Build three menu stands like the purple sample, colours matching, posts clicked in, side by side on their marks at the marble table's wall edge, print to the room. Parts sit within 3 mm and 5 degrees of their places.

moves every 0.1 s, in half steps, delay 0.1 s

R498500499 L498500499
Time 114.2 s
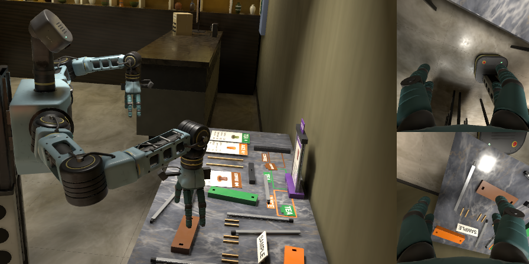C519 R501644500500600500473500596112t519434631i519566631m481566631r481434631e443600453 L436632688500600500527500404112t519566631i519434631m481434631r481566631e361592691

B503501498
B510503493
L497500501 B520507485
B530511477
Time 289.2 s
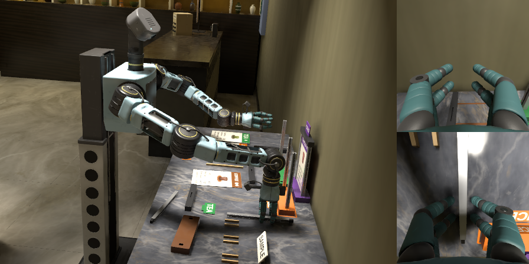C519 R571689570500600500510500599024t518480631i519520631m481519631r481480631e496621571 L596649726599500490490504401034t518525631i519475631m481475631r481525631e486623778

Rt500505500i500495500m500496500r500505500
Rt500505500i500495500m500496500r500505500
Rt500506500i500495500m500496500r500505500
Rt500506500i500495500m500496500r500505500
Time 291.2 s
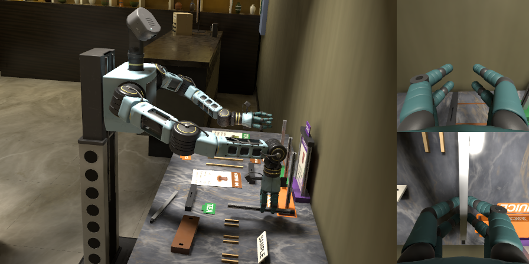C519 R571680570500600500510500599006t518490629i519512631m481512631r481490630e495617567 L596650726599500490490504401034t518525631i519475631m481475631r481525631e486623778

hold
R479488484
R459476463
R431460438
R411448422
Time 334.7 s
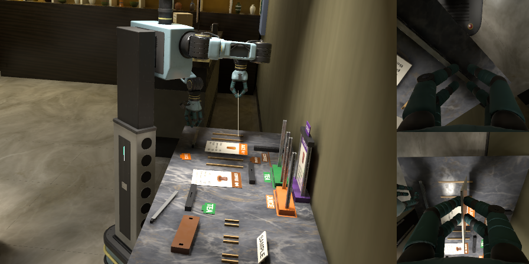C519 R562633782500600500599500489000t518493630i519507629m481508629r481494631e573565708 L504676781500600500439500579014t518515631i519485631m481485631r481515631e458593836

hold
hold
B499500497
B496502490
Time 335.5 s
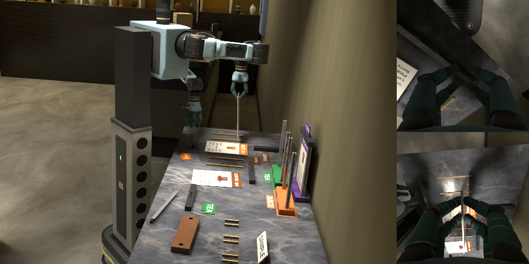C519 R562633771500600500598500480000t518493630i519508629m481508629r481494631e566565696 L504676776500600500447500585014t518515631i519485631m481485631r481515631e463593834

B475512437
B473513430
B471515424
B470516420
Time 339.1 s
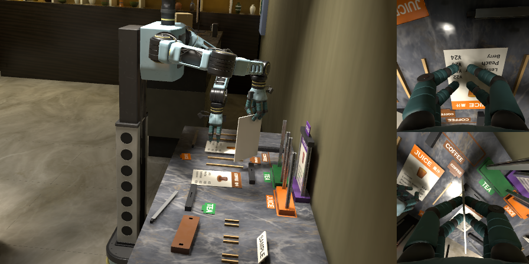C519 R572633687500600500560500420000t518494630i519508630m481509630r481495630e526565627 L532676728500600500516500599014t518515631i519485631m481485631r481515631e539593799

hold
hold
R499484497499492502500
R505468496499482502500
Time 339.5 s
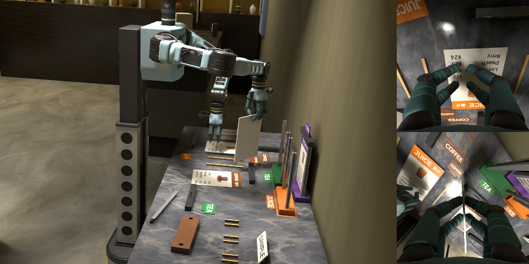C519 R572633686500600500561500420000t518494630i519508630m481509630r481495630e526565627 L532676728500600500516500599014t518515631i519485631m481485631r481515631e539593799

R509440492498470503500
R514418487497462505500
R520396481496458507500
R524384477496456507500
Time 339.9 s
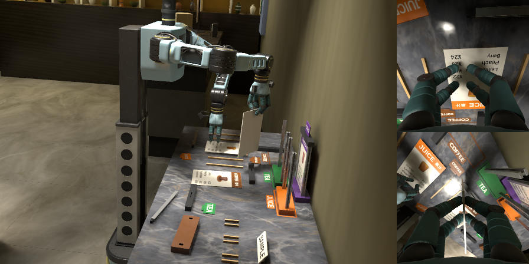C519 R574622685497600499574501432000t518494630i519508630m481509630r481495630e526560627 L532676728500600500516500599014t518515631i519485631m481485631r481515631e539593799

R531376474497458505500
R534374469497460505500
R539376463497464505500
R545380457499466506500
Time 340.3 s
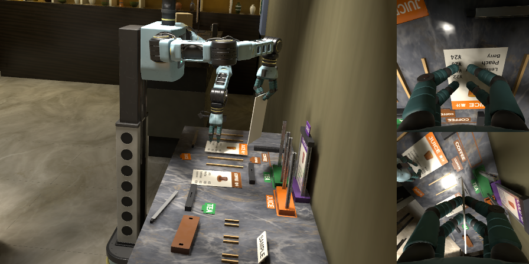C519 R580603680495600496587503450000t518494630i519508630m481509630r481495630e527552629 L532676728500600500516500599014t518515631i519485631m481485631r481515631e539593799

R551386451500468504500
R556394445500468504500
R564404440499468502500
R567416434499470502500
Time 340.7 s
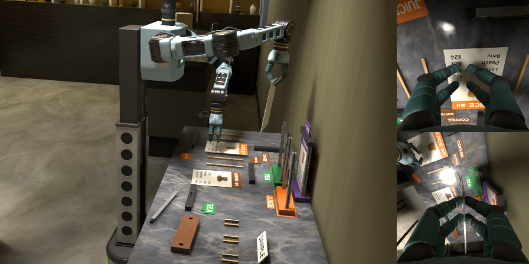C519 R589586671493600496594505466000t518494630i519508630m481509630r481495630e528546635 L532676728500600500516500599014t518515631i519485631m481485631r481515631e539593799

R562440439499472502500
R552464449500476500500
R537488463498480499500
R523502476498486499500
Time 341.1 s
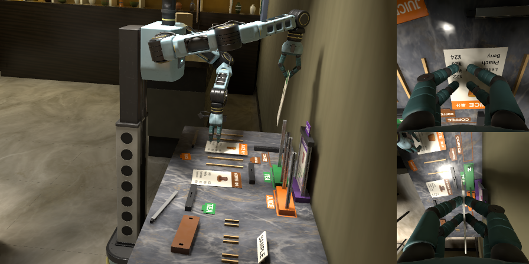C519 R598578663492600495598507480000t518494630i519508630m481509630r481495630e531542643 L532676728500600500516500599014t518515631i519485631m481485631r481515631e539593799

R510508487
R504508493498496499500
R499504497
hold
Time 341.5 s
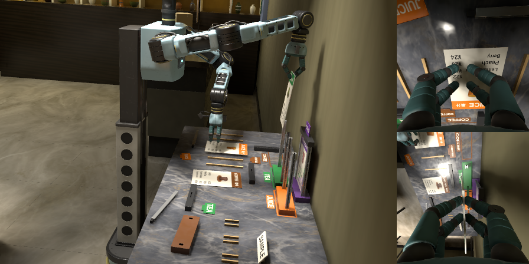C519 R600579661492600494598507483000t518494630i519508630m481509630r481495630e531542645 L532676728500600500516500599014t518515631i519485631m481485631r481515631e539593799

hold
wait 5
R495500502
hold
hold
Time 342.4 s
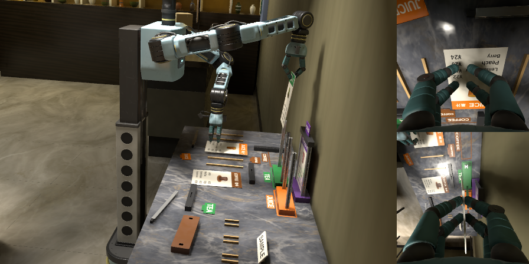C519 R600580661493600494598506483000t518494630i519508630m481509630r481495630e531543645 L532676728500600500516500599014t518515631i519485631m481485631r481515631e539593799

R496498500
hold
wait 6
R496500507500498496500
R497500514499498493500
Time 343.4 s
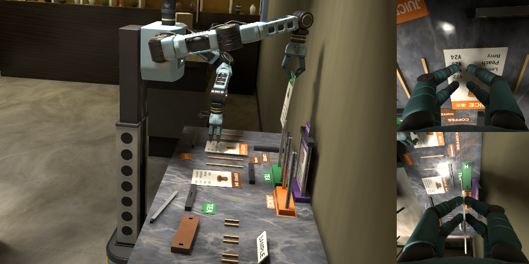C519 R600580661493600494598506483000t518494630i519508630m481509630r481495630e531543644 L532676728500600500516500599014t518515631i519485631m481485631r481515631e539593799

R498500520499496490500
R499500522500496488500
R501500523500498488500
R502500522500498488500
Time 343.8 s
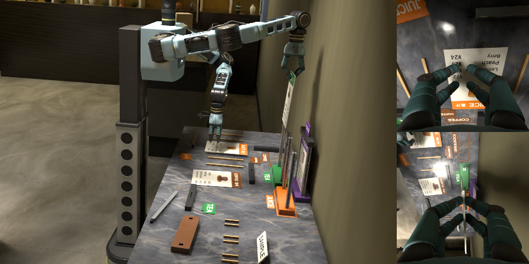C519 R600580664499600494599500485000t518494630i519508630m481509630r481495630e530543642 L532676728500600500516500599014t518515631i519485631m481485631r481515631e539593799

R500500516
hold
hold
R497498501501500498500t500508496i500491496m500487494r500518489
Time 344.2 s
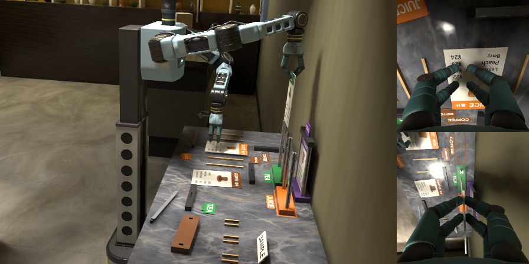C519 R601580666502600493599497486000t518494630i519508630m481509630r481495630e530543641 L532676728500600500516500599014t518515631i519485631m481485631r481515631e539593799

R497498501
hold
hold
hold
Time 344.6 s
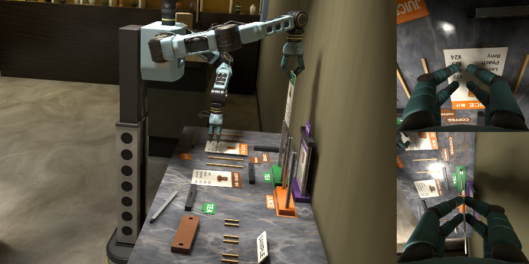C519 R601580666503600494599496486000t518494630i519508630m481509630r481495630e530543641 L532676728500600500516500599014t518515631i519485631m481485631r481515631e539593799

hold
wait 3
R496500503
R497504505498500499500
R498506508
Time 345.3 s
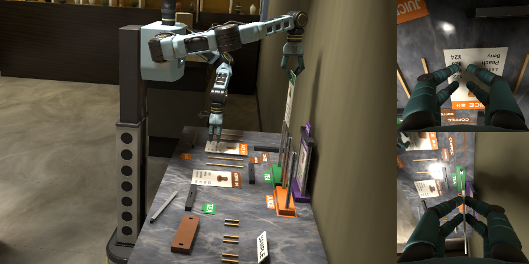C519 R601580666503600494599496486000t518494630i519508630m481509630r481495630e530543641 L532676728500600500516500599014t518515631i519485631m481485631r481515631e539593799

R500508509
R500508509
R500508509
R498508508
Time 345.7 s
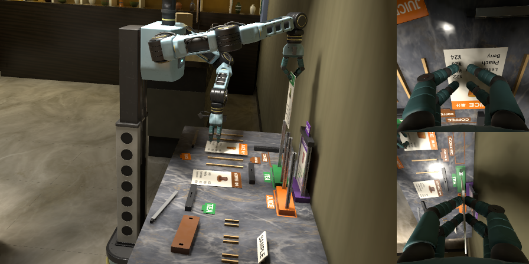C519 R601582668503600493599496486000t518494630i519508630m481509630r481495630e531543642 L532676728500600500516500599014t518515631i519485631m481485631r481515631e539593799

R497510505
R496512503
R496514500
R497512501
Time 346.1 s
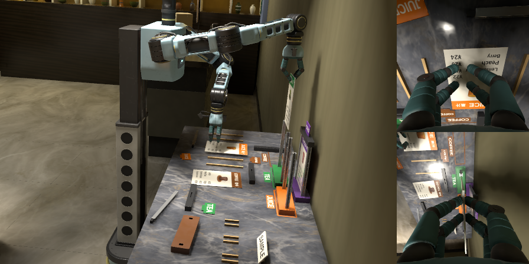C519 R601584668503600493599496486000t518494630i519508630m481509630r481495630e531544641 L532676728500600500516500599014t518515631i519485631m481485631r481515631e539593799

R498510503
R498508503
R497508501
R495508497503500499500
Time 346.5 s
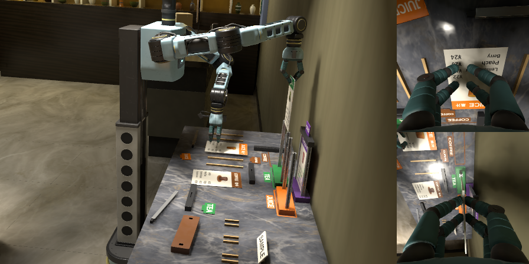C519 R602585668503600493599496486000t518494630i519508630m481509630r481495630e531545641 L532676728500600500516500599014t518515631i519485631m481485631r481515631e539593799

R494506494
R495506493505500498500
R496506491
R494508490505500498500
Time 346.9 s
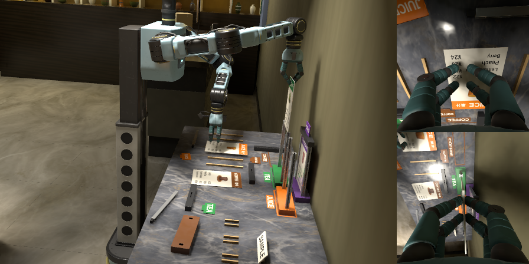C519 R601587667504600495599496485000t518494630i519508630m481509630r481495630e530546639 L532676728500600500516500599014t518515631i519485631m481485631r481515631e539593799

R494508490505500498500
R494508490507500499500
R495508488
R495506493504500500500
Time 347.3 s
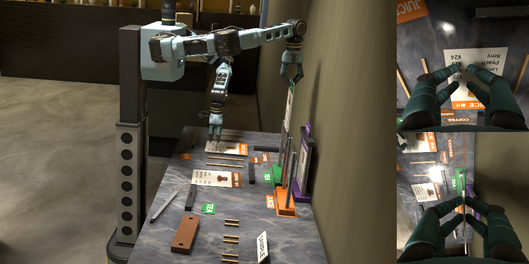C519 R601588666504600498599496485000t518494630i519508630m481509630r481495630e529547636 L532676728500600500516500599014t518515631i519485631m481485631r481515631e539593799

hold
hold
hold
R497506501
R497512501
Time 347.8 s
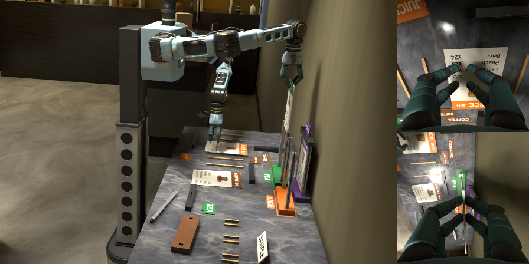C519 R601589665504600500599496485000t518494630i519508630m481509630r481495630e529547635 L532676728500600500516500599014t518515631i519485631m481485631r481515631e539593799

R497518501
R499524502
R497546501
R497572501
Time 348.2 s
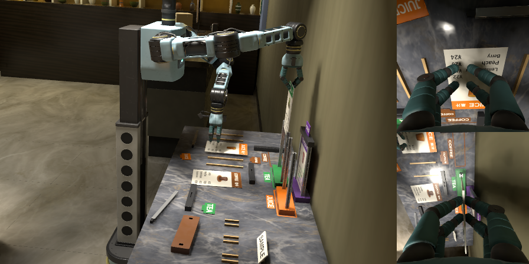C519 R601592665504600500599496485000t518494630i519508630m481509630r481495630e529549635 L532676728500600500516500599014t518515631i519485631m481485631r481515631e539593799

R497592501
R497600501
R497602501
R496602500
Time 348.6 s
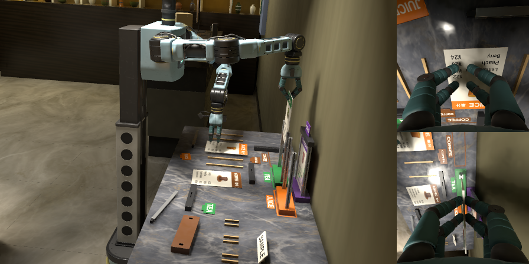C519 R601606665504600499599496485000t518494630i519508630m481509630r481495630e529556633 L532676728500600500516500599014t518515631i519485631m481485631r481515631e539593799

R496602500
R496602500
R497602501
R497600501
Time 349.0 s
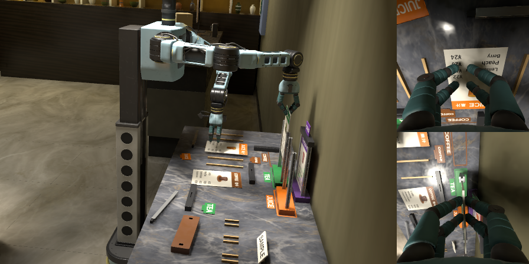C519 R601622665504600499599496485000t518494630i519508630m481509630r481495630e529563633 L532676728500600500516500599014t518515631i519485631m481485631r481515631e539593799

R497588501
R497572501
R497550501
R497530501
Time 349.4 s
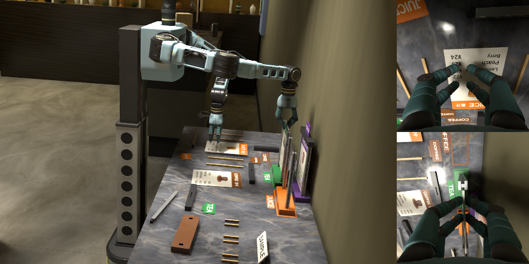C519 R601636665504600500599496485000t518494630i519508630m481509630r481495630e530569635 L532676728500600500516500599014t518515631i519485631m481485631r481515631e539593799

R496516500
hold
hold
hold
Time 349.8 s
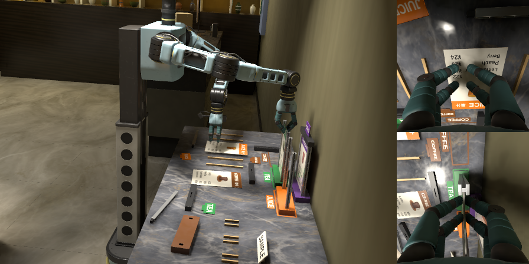C519 R601638665504600500599496485000t518494630i519508630m481509630r481496630e529569635 L532676728500600500516500599014t518515631i519485631m481485631r481515631e539593799

hold
R498500499
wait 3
Rt500504498i500495498m500492497r500511494
Rt500501500i500499500m500499500r500502500
Rt500498500i500502500m500502500r500498500
Rt500496500i500504500m500504500r500496500
Rt500491500i500508500m500508500r500489500
Rt500490500i500509500m500509500r500488500
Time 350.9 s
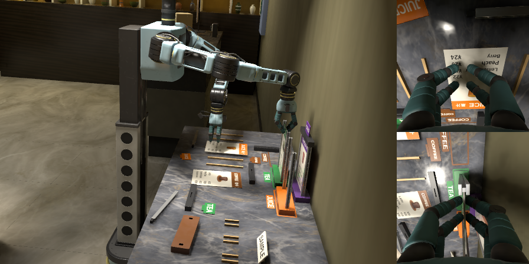C519 R601639665504600500599496485004t518491630i519511630m481512630r481493630e529570635 L532676728500600500516500599014t518515631i519485631m481485631r481515631e539593799

Rt500493501i500505501m500505501
Rm500501501
R497494501r500498501
R497488501t500499500m500499500
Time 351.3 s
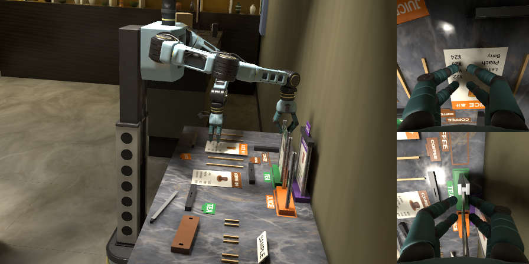C519 R601638665504600500599496485019t518483631i519518631m481519631r481482630e529569635 L532676728500600500516500599014t518515631i519485631m481485631r481515631e539593799

R497480501
R495468502
R495460502
R495454502
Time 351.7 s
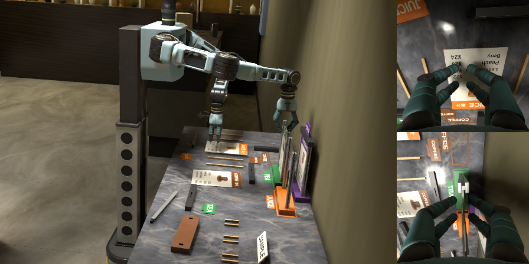C519 R601635665504600500599496485020t518482631i519518631m481518631r481482631e529568634 L532676728500600500516500599014t518515631i519485631m481485631r481515631e539593799

R496456500
R496466500
R496478500
hold
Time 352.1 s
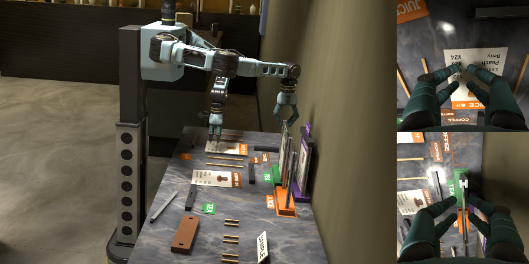C519 R601629665504600500599496485020t518482631i519518631m481518631r481482631e529565633 L532676728500600500516500599014t518515631i519485631m481485631r481515631e539593799

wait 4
R497498501
hold
R499496502
hold
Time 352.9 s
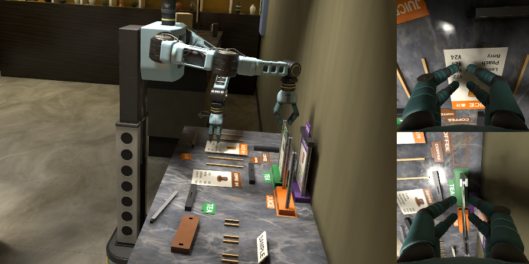C519 R601628665504600500599496485020t518482631i519518631m481518631r481482631e529565633 L532676728500600500516500599014t518515631i519485631m481485631r481515631e539593799

hold
hold
R475478504
R448456510502502501500
R412434514
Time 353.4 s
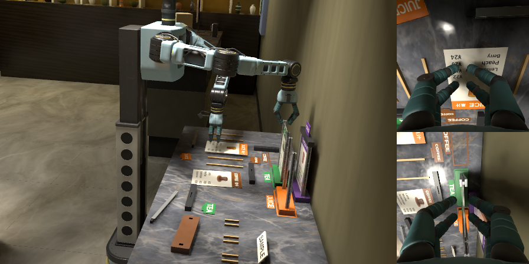C519 R600627666504600500599496485020t518482631i519518631m481518631r481482631e528564631 L532676728500600500516500599014t518515631i519485631m481485631r481515631e539593799

R387424517
R386430511
R402442507499498502500
R435462502499498502500
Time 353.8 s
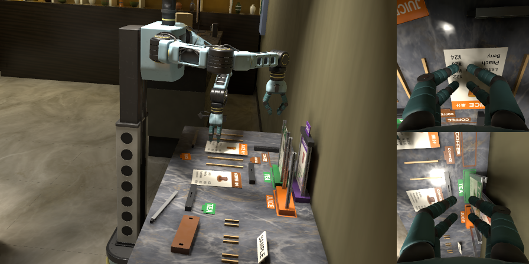C519 R584616668505600500599495484020t518482631i519518631m481518631r481482631e520559619 L532676728500600500516500599014t518515631i519485631m481485631r481515631e539593799

hold
R485492503
hold
hold
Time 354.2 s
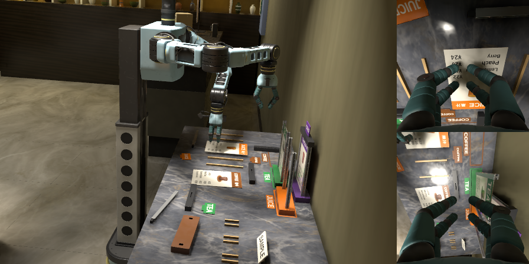C519 R578613668504600500599496485020t518482631i519518631m481518631r481482631e519559617 L532676728500600500516500599014t518515631i519485631m481485631r481515631e539593799

hold
hold
B502494500
B505483500
B508471501
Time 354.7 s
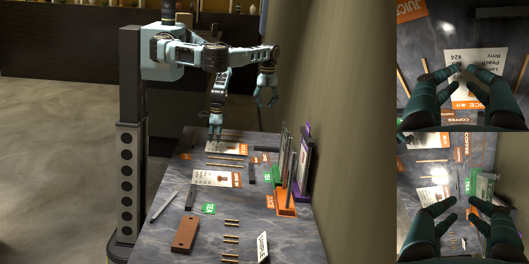C519 R578612668504600499599496485020t518482631i519518631m481518631r481482631e519558615 L532676727500600500516500599014t518515631i519485631m481485631r481515631e540593796

B511460501
B513451500
B515444500
B517440501
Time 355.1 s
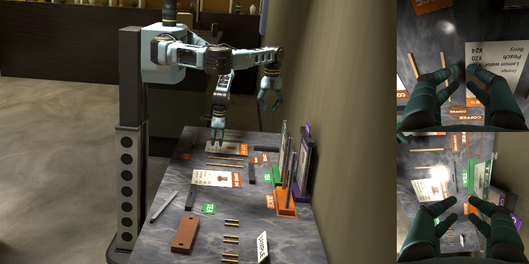C519 R581613649504600500599496485020t518482631i519518631m481518631r481482631e522559595 L535676709500600500516500599014t518515631i519485631m481485631r481515631e543593776

B518439501
B517440501
B515444500
B513450501
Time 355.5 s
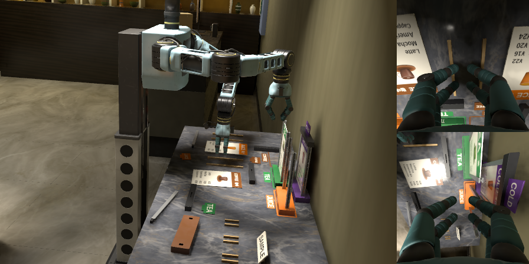C519 R585613624504600500599496486020t518482631i519518631m481518631r481482631e526558570 L539676683500600500515500599014t518515631i519485631m481485631r481515631e546593751

B511459500
B509470500
B505482500
hold
